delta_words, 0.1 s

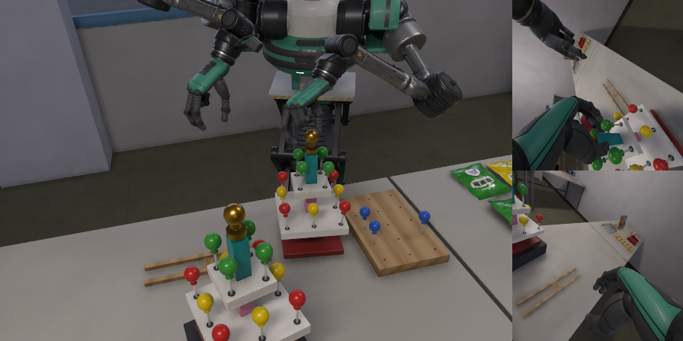R -127 432 859, 5 100 -7, -84 0 -54, 45, tips 15 17 125, 23 77 125, 7 77 125, -10 41 66, -22 39 59. L 87 477 833, 9 93 -37, 98 -1 21, 37, tips 15 -21 124, 24 -71 125, 6 -74 125, -10 -42 59, -22 -41 52. Base. Camera 754, -3 56 83, 100 6 0

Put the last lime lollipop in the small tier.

R right 1 close 1t500500500i500500500m500500500r500500500l500500500 L right 43 up 7 away 10 tipaway 4 ccw 7 tipleft 1 open 9t500504499i500494500m501497500r500501505l501502504 B500500500
